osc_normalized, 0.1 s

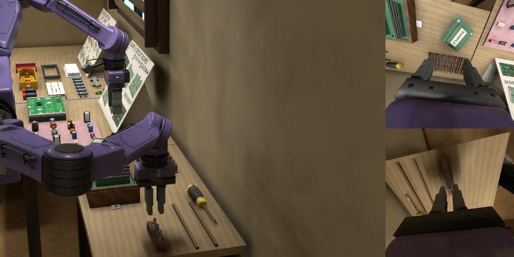R 448 -255 856, 0 -1 -100, -100 2 0, 18. L 436 225 975, 0 0 -100, 2 100 0, 68. Base. Camera 120 -1618 1591, 28 90 -35, 96 -29 2

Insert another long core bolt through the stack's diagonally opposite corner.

[0.003, -0.002, -0.052, 0.000, 0.000, 0.000, 0.62, 0.000, 0.000, 0.000, 0.000, 0.000, 0.000, -0.45, 0.000, 0.000, 0.000]
